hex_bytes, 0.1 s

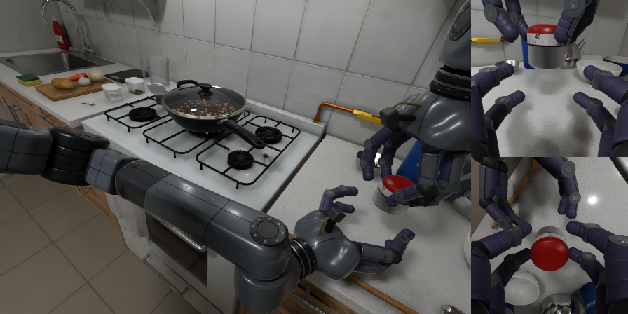R 317 266 313, 0 100 1, -15 -1 99, 48, tips 22 -33 176, 22 33 176, -22 37 177, -22 -37 177. L 300 343 291, 89 0 46, 46 0 -89, 97, tips 22 57 176, 22 -59 176, -22 -48 176, -22 48 176. Camera 1352, 4 58 81, 100 -8 0

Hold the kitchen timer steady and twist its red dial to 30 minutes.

7DC8198FB7F37F47D2AF88008008008008008008008008008008008007FA80170C800800800641800800800800819809800800800800800800
